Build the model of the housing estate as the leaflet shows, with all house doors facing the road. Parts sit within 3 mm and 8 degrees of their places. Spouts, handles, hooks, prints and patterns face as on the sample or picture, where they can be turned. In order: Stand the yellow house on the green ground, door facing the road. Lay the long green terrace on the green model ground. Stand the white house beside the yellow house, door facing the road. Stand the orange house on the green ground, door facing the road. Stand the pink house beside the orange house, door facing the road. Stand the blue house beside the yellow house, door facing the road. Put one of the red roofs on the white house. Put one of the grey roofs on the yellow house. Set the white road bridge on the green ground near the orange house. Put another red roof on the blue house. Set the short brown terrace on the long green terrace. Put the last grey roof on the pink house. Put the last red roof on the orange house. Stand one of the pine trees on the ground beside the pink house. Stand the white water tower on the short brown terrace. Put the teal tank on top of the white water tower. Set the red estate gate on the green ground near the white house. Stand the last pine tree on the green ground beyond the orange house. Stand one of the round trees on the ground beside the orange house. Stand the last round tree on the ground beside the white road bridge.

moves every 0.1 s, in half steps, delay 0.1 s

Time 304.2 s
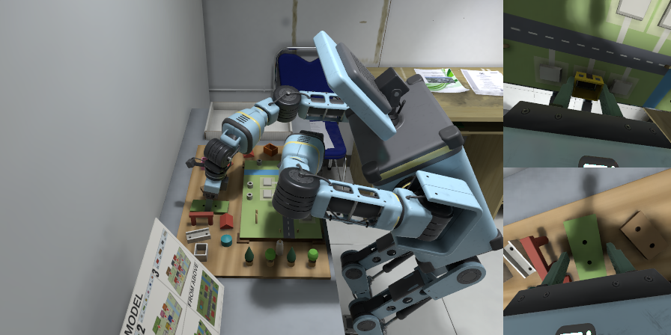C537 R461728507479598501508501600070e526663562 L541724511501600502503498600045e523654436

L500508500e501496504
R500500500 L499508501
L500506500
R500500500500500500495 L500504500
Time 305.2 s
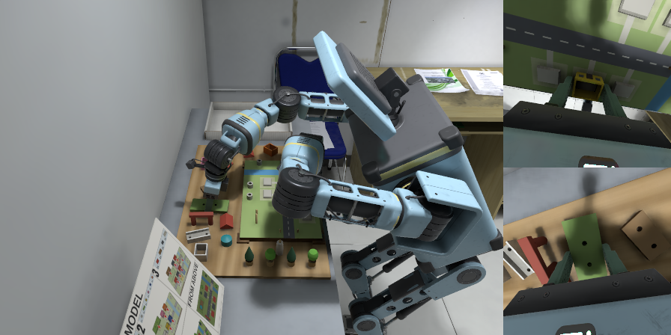C537 R461727507479598501509501600055e526664562 L541726511501600501503499600055e523654437

R517418492500518500500 L500496500
R532432487500536500500 L500480500
R546458480500552500500 L500458500
R555482477501562499500 L500432497
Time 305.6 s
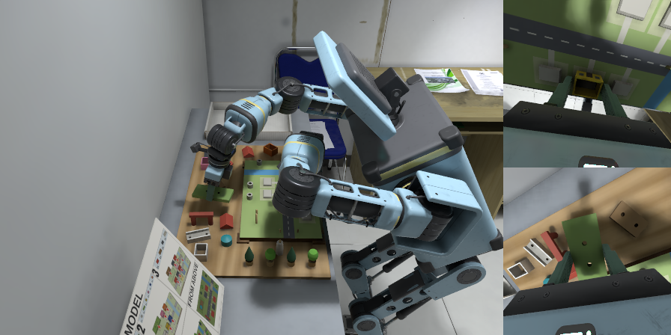C537 R466712505479598505529501596055e527655562 L541723511501600502503498600055e523654436

R559496476501566499500e508474476 L499412490
R561500475500568500500 L498402474
R561500472500568500500 L499400455
R561502472499568499500 L501404429
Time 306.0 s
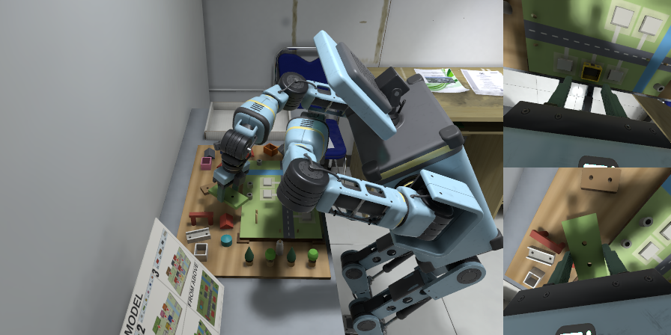C537 R479711499484598514571501570055e529649557 L541704507501600502503498600055e526645432

R561500472499570499500 L499408409e536462405
R562498473500568500500 L499434401
R559498473500566500500 L501462397
R551502478500556500500e507488481 L499484395
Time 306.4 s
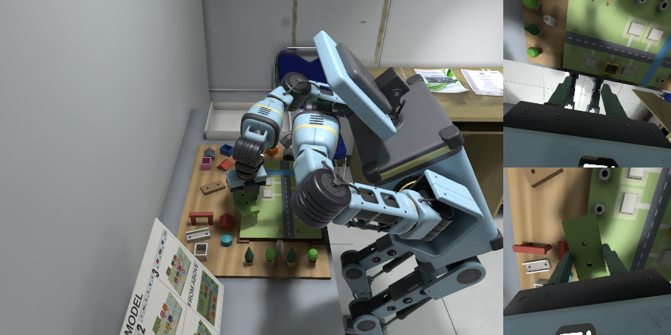C537 R493711493494598519597501526055e530647552 L541686487501600502503498600055e533638412

R538504482500544500500e506490486 L498498397
R525510488499526499500e502498493 L500502408
R512516495499512499500 L500502422
L498502445
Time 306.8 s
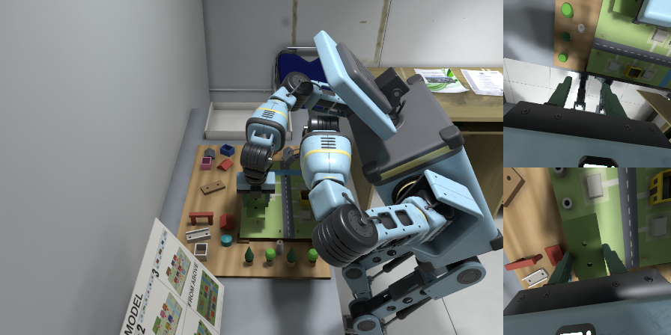C537 R501713490500598520600500498055e531646549 L541685466501600502503498600055e542643391

R499504501 L499502466
L501500486499500501500
L500500497
hold
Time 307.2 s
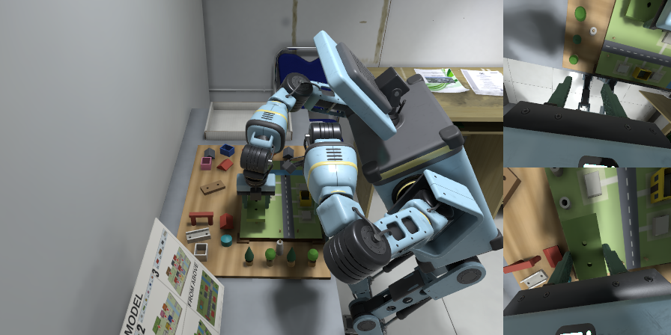C537 R501714490500598520600500498055e531646549 L540685459500600502503498600055e547646383

hold
hold
R501502499
R501506499500502500500
R501510499
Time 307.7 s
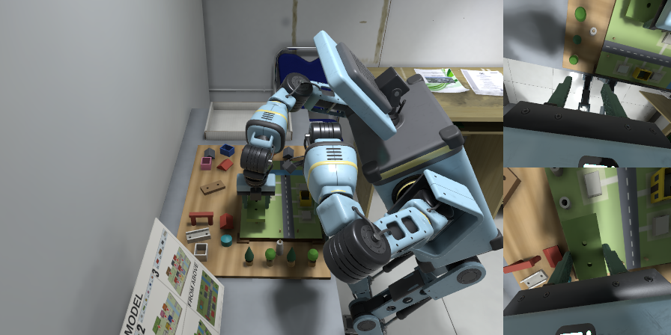C537 R501714490500598520600500497055e531646549 L540685459500600501503499600055e547646383

R501510499
R500512500
R500512500
R500512500
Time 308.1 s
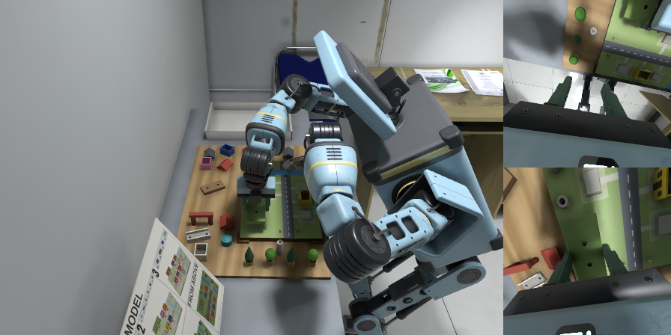C537 R501717490500598520600500497055e531647549 L540685459500600501503499600055e546646383

R500510500
R500510500
R500510500
R500512500
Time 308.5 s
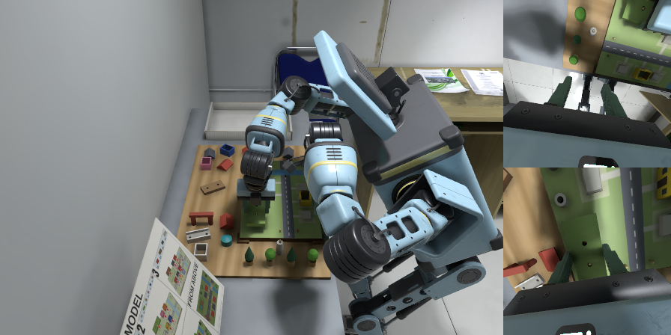C537 R501719490500598520600500497055e530649549 L540685459500600501503499600055e546646383

R500512500
R501510499
R501510499
R500510500
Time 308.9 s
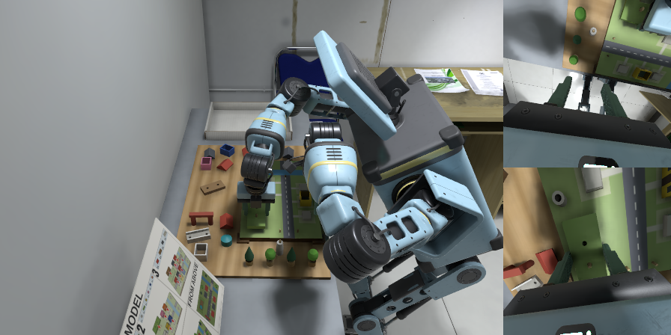C537 R501721490500598520600500497055e530650548 L540686459500600501503499600055e546646383

R500512500
R500512500
R500510500
R500510500
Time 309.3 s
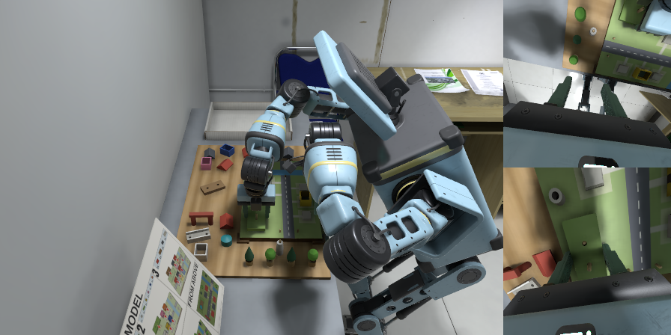C537 R501724490500598520600500497055e529651548 L540686459500600501503499600055e546646383

R500510500
hold
R500502500
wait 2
R500502500500500500510 L500500500500500500505
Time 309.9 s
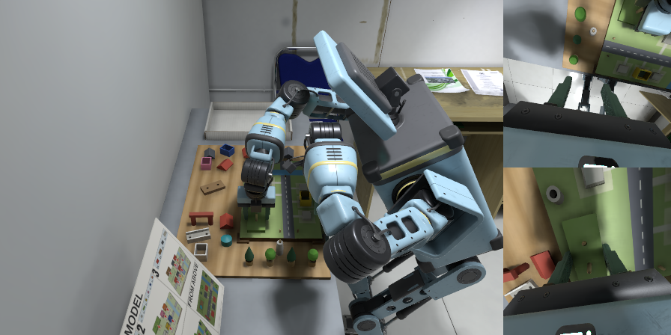C537 R501726490500598520600500497055e529652548 L540685459500600501503499600055e547646383

hold
hold
hold
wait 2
R500488500 L494502500
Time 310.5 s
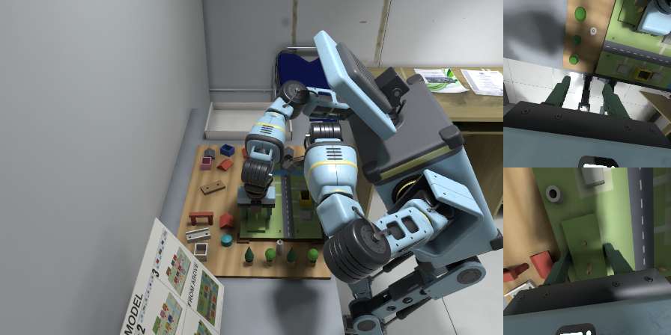C537 R501726490500598520600500497065e529652548 L540685459500600501503499600060e547646383

R500470500 L483506499
R500446508499500501500 L463512498
R499422523496500501500 L439518498
R496422549494500500500 L418526499e484520509
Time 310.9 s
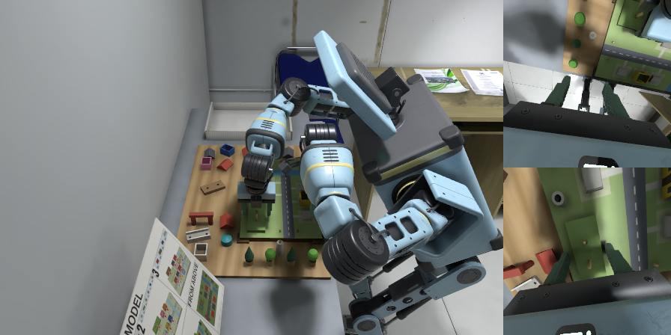C537 R501720490500598519600501497065e530649550 L536687459500600501503499600060e546647383

R495448580490500498500 L404532498500498500500e481520515
R494474603486500499500e511476622 L397542496e476524519
R491488616484500501500e518486630 L394550499
R493498614486500499500 L395556498
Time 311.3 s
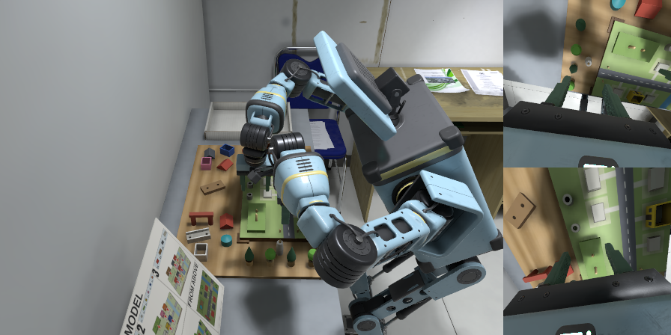C537 R500707507499599512600501497065e532641570 L516694458501600501502499600060e541652386

R495502610486500499500 L394562496499498501500
R494502589489500499500 L394564496
R496500561493500501500 L394560499e468526542
R498500531497500500500 L394552496e469520547
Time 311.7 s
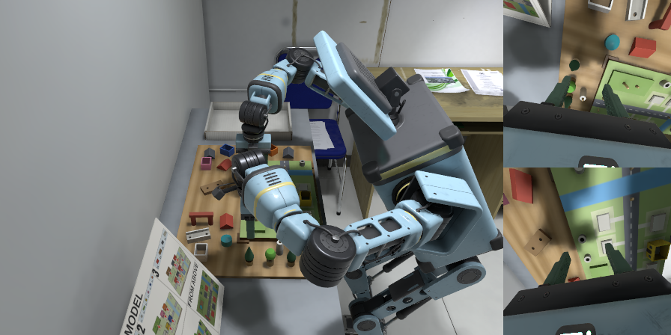C537 R498707530499600501600501497065e538643595 L493708458501600500501500600060e534660393

R499500511 L395544495e467518556
L400538496501498501500
L411530500
L429522499
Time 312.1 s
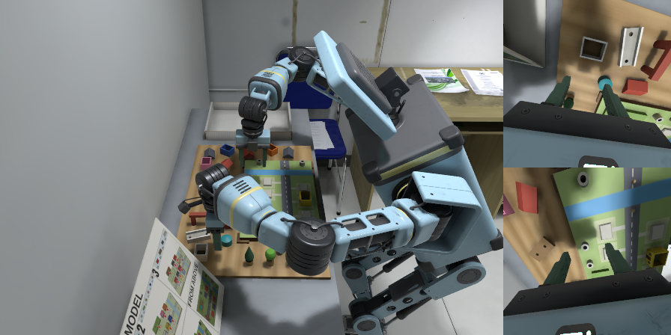C537 R498707534499600500600501497065e540644599 L471718457501600500500500600060e528664405

L452512500
L474506502
hold
hold
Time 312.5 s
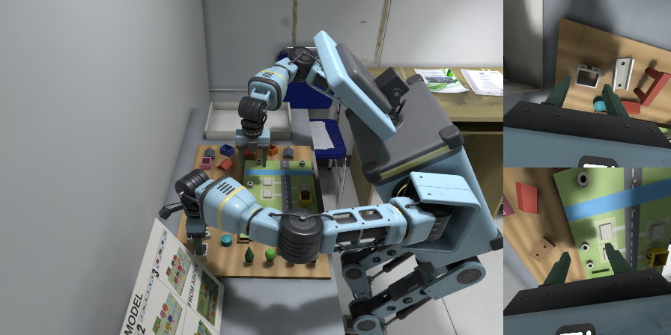C537 R498707534499600500600501497065e540644599 L460722456501600500500500600060e524667414

hold
L499508499
L499518499
L500532500
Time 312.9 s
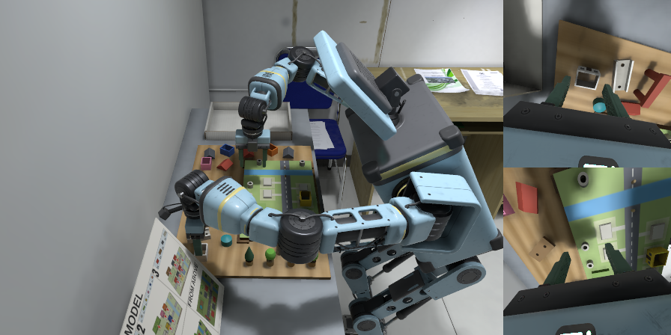C537 R498707534499600500600501497065e540644599 L459723456500600500500500600060e524668414

L499542501
L499536501
L500524500
L500512500
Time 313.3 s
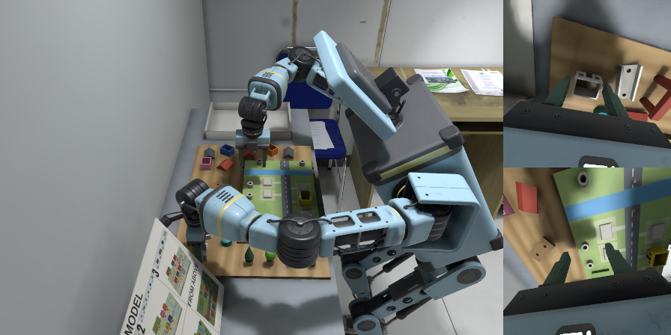C537 R498707534499600500600501497065e540644599 L459730456500600500500500600060e524672414

hold
hold
L500498500500500500481
hold
hold
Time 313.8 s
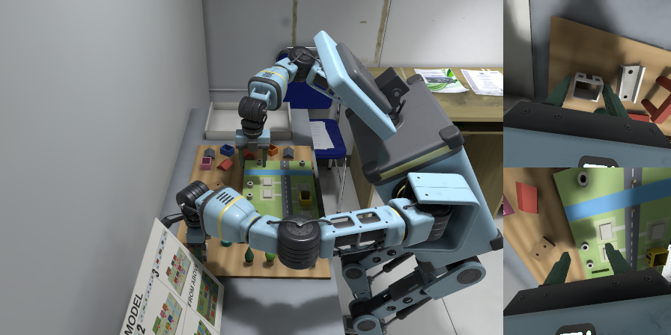C537 R498707534499600500600501497065e540644599 L459731456500600500500500600056e524672414

hold
hold
L500500500500500500495
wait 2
R503502516500506500495 L500482500
R510506534503514500500 L501460501e503474497
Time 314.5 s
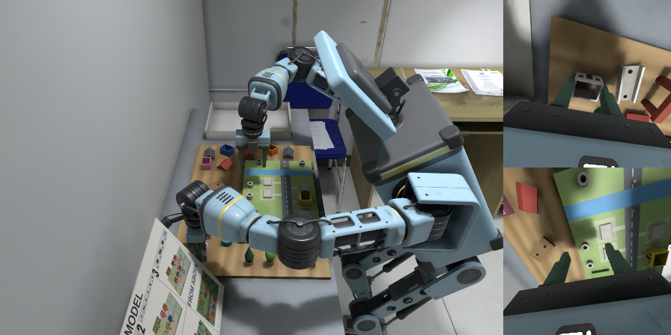C537 R498707534499600500600501496064e540644599 L459731456500600500500500600045e524672414

R520510563507526499500e526494538 L512438508e506462495
R528516588510536499500e537492553 L531430513
R535522604511544498500e545500565 L558448526
R537530612512548495500e548514567 L583480538
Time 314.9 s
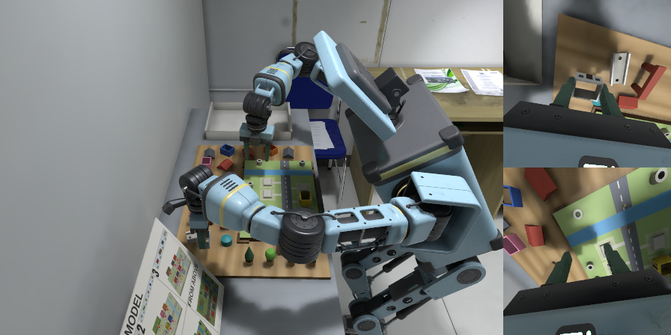C537 R503710550500600506597501474060e545643608 L464718459500600501500499600045e525665413

R535530614512548495500e549536572 L596494543
R538530614512548495500 L605500548
R537526609510546493500 L611502551499502499500
R532518595509540492500 L609500549
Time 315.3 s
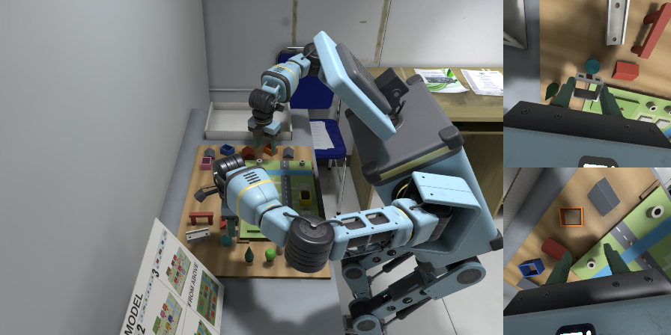C537 R511717575507599512581501441060e556649623 L485716469500600500501500600045e528663405

R524512568507528493500e534530534 L609500549e503490497
R514506542504518496500e519526521 L609500549501500499500e500486506
R506504519 L609502549e495488518
L611502551
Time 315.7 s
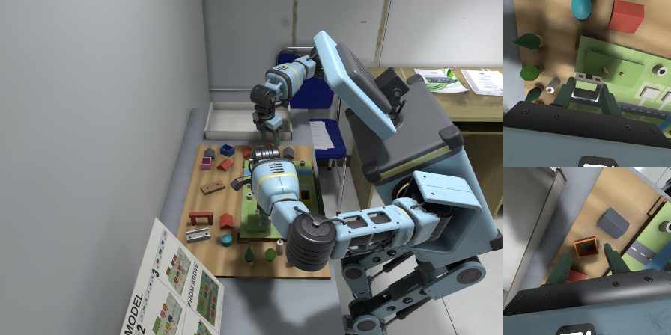C537 R515719588514598514568501427060e565655631 L506716478500600500501500600045e528661404

R500500500 L609502549
L605502548
L587512540501502499500
L569524532e488502540
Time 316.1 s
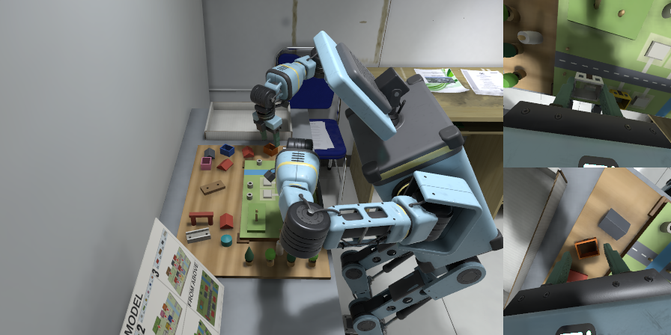C537 R515719588514598514568501427060e565656632 L533716490500600501502499600045e526659411

L540530518e493504528
L517528506
L504518502
L501506501500500500500
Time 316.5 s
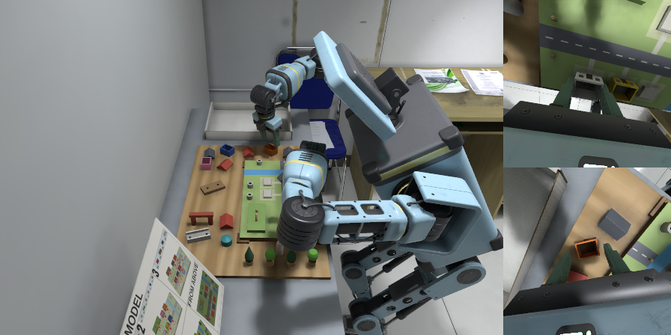C537 R515719588514598514568501427060e565656632 L540722493501600501502499600045e524661417

hold
hold
R500510500 L500502500
R500520500 L500506500
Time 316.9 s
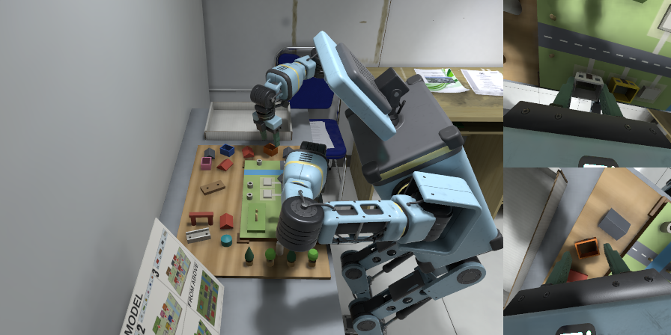C537 R515719588514598514568501427060e565656632 L541722493501600501502499600045e524661417

R500532500 L500510500
R500540500500498500500 L500510500
R500536500 L500508500
R500524500500498500481 L500508500
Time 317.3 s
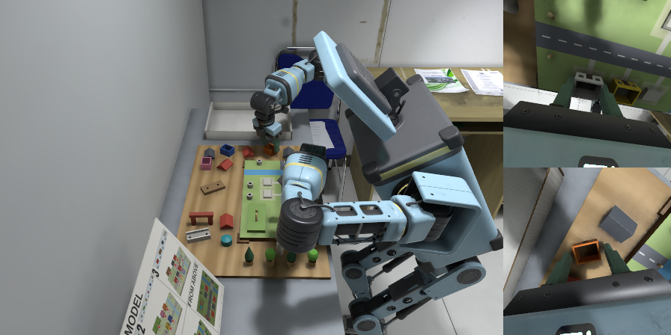C537 R515726588514598514569501427060e564658632 L541724493501600501502499600045e524662418

R500512500 L500508500
L500508500
hold
L500502500
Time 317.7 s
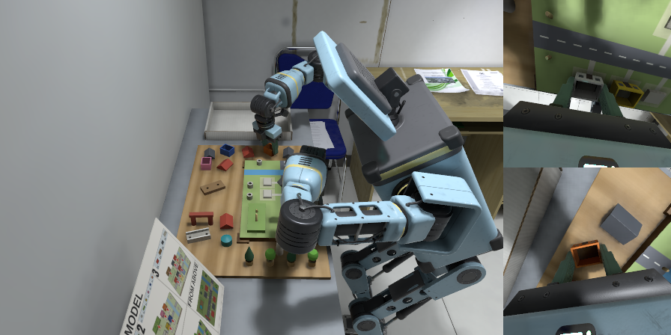C537 R515729588514598514569501428045e564660632 L541726493501600501502499600045e524663418

R500500500500500500495
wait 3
R500480500e506484500 L500502500500500500510
R500460497
R499448484500506500500
R498450464500516500500
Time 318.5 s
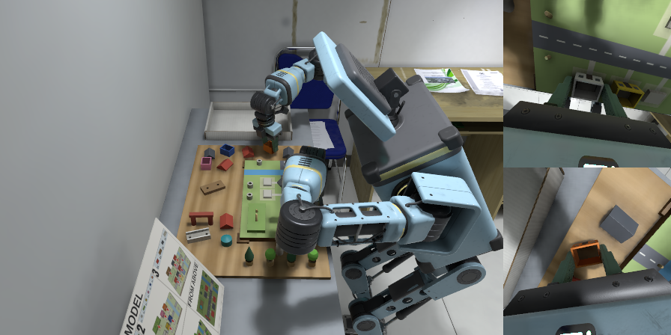C537 R515724588514598514569501428045e564657631 L541726493501600501502499600055e524664418

R495468432500530500500
R491488403500542500500
R490498385500548500500e435478437
R489502378499552499500e436476429
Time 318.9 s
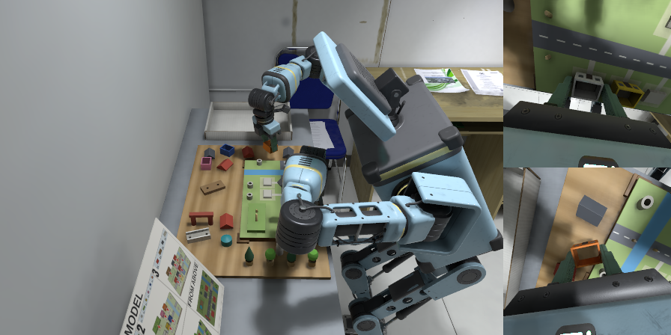C537 R514717574516598511552501415045e557653625 L541726493501600501502499600055e524664418

R488502376497554500500
R489502378499552501500
R491502395500544500500
R493504418500536500500
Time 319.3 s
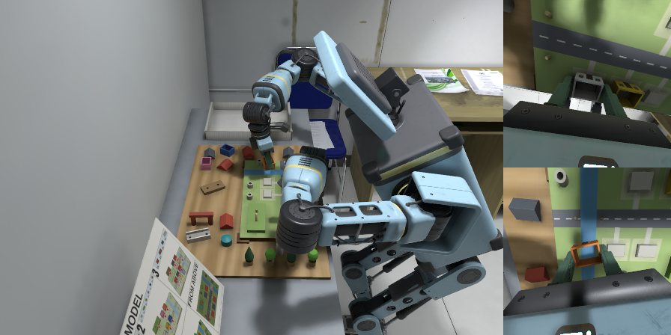C537 R512717550520598504520500402045e543649609 L541726493501600501502499600055e524663418

R495512453499522501500
R498520483499510501500
R499514496
hold
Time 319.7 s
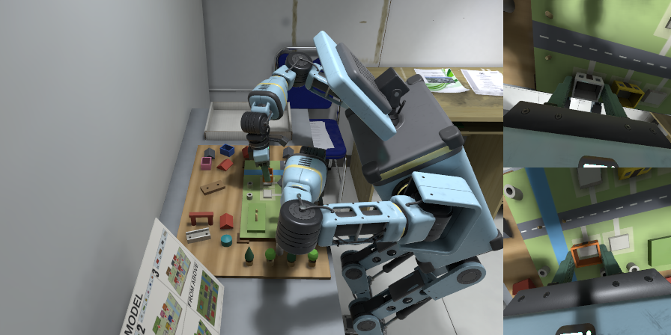C537 R511720535520598499497500400045e538650601 L541726493501600501502499600055e524663418

R500500500
hold
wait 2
R500502500
R497506500501500501500
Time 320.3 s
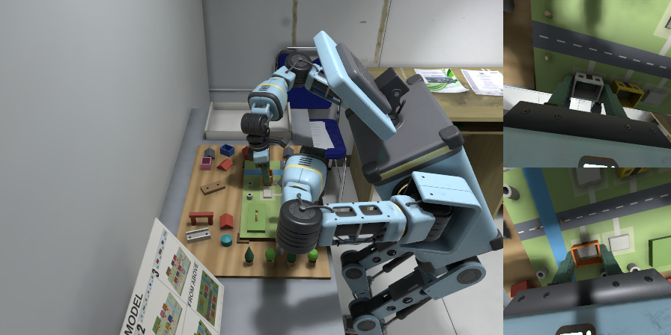C537 R511721535520598499497500400045e538650601 L541726493501600501502499600055e524663418

R497508500
R499508501
R500510500
R500510500
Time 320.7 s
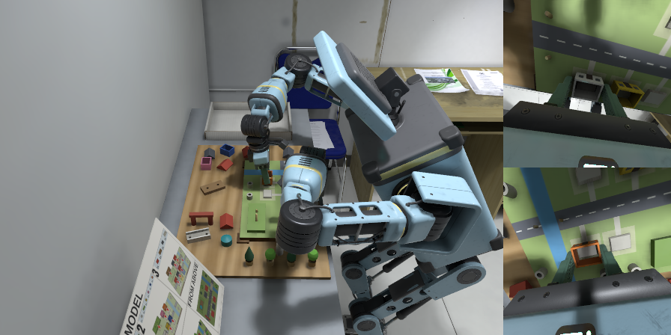C537 R510722535519598500497500400045e538651600 L541726493501600501502499600055e524663418

R500508500
R500508500
R499508499
hold
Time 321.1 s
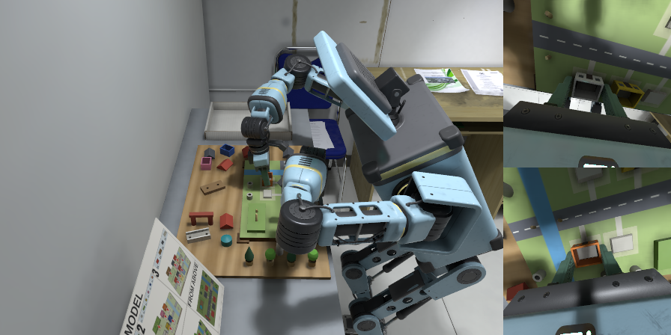C537 R510724535519598500497500400045e537652600 L541726493501600501502499600055e524663418

hold
R500500500
hold
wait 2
R500500500500500500510 L500480500
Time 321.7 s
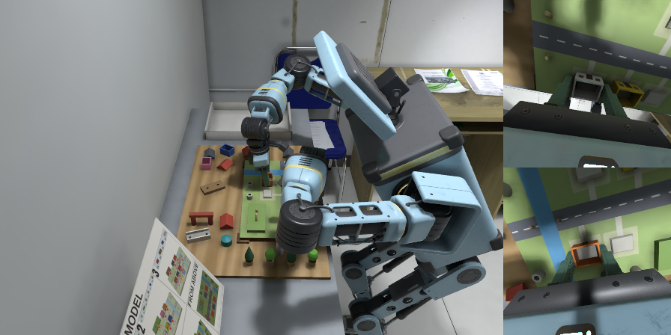C537 R510724535519598500497500400045e537652600 L541726493501600501502499600055e524663418

L500458500
L500434497
R500498500 L502422490
R500482500 L504438469
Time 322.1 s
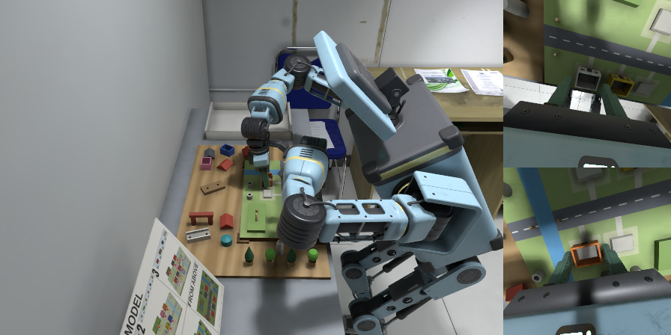C537 R510724535519598500497500400055e537652600 L541715493501600502502498600055e524659417

R500466500 L504464451
R499462499 L504486451
R497468500500502500495 L503496462
R487480506500510503500 L501500480
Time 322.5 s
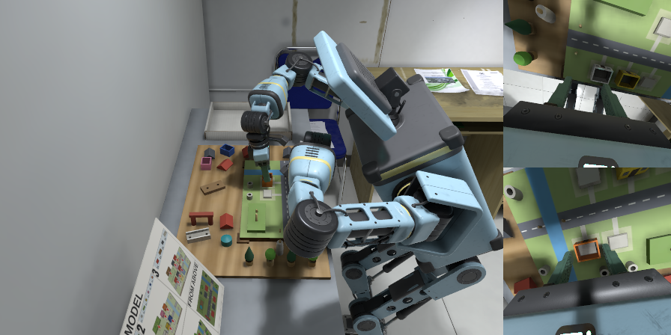C537 R510718535519598500497500400055e538649601 L541708483501600502502498600055e528655408

R471494516500522503500
R446500530501542504500
R423502540501560507500
R410500547502570509500
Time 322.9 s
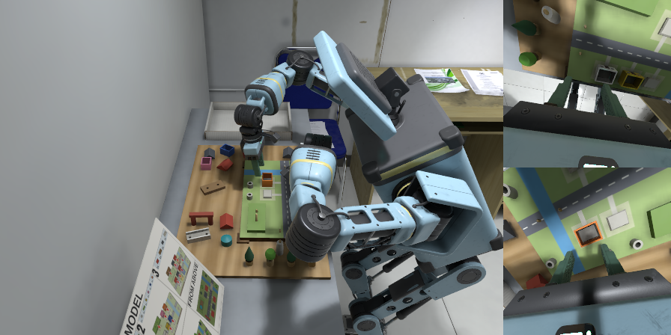C537 R501716540515599496473500404050e539649602 L541708482501600501502499600055e529655405

R408502548505572509500e497498494
R405500551507574507500e494494484
R405500551507574507500
R405500551507574507500
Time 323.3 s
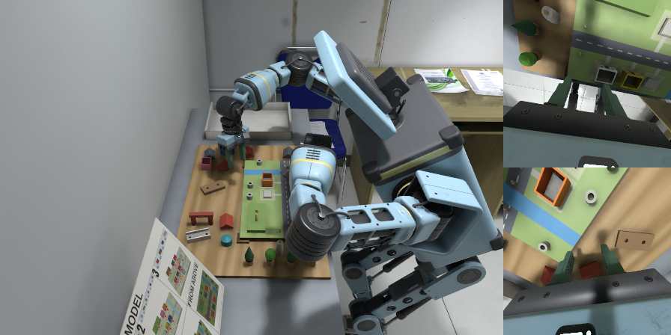C537 R481716550507600493426500432050e539649601 L541708482501600501502499600055e529655405

R405500551510574508500
R410502549510570505500
R417508545508566503500
R437516535507550502500
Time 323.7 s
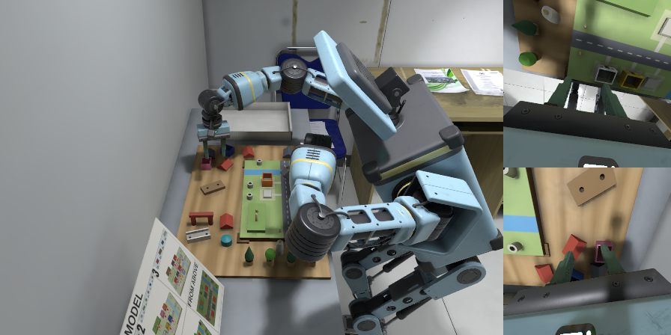C537 R461716562500600497402499481050e534652593 L541708482501600501502499600055e529655405

R461522522506530500500
R483516508504514502500
R496506501
hold
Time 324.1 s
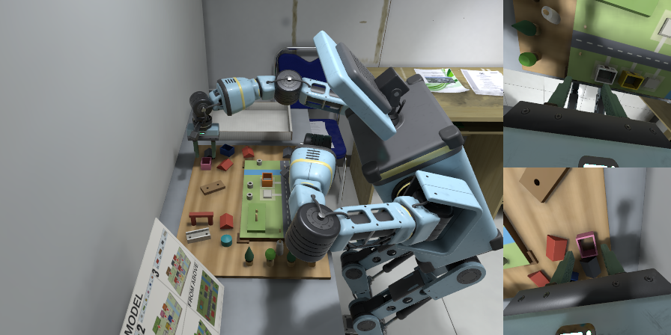C537 R454719566499600500400499502050e529659583 L541708482501600501502499600055e529655405

hold
R500508500
R500518500
R500534500
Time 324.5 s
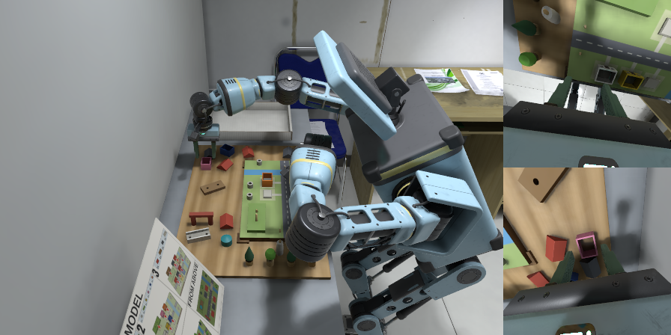C537 R454720566499600500400499501050e529659584 L541708482501600501502499600055e529655405

R499542501
R499536501
R499524499
R500512497
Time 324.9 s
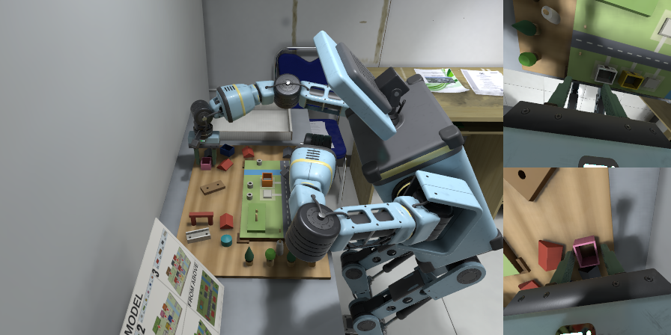C537 R453728566499600500400499501050e529663584 L541708482501600501502499600055e529655405

hold
hold
R499500501499500499481
hold
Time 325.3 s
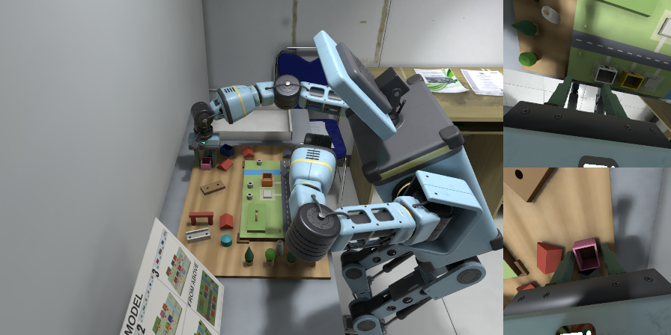C537 R453729566499600500400499501050e528663584 L541708482501600501502499600055e529655405

hold
R501500499
hold
R500500500500500500495
